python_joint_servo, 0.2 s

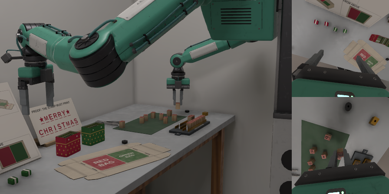R joints -3 63 -19 87 62 -67 79, 421 -589 81, 0 0 -100, -95 -30 0, 20. L joints 41 42 -46 94 56 -98 36, 593 303 234, 0 0 -100, 0 -100 0, 110. Torso joints 828. Base. Camera -117 1284 486, 35 -92 -19, -94 -35 -1
right.servo_j([-0.058, 1.108, -0.339, 1.512, 1.090, -1.178, 1.375])
right.gripper.move(0.020)
left.servo_j([0.719, 0.731, -0.798, 1.646, 0.980, -1.713, 0.629])
left.gripper.move(0.110)
torso.move(0.828)
base.move(0.000, 0.000, 0.000)

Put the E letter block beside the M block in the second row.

right.servo_j([-0.069, 1.161, -0.410, 1.575, 1.110, -1.124, 1.074])
right.gripper.move(0.000)
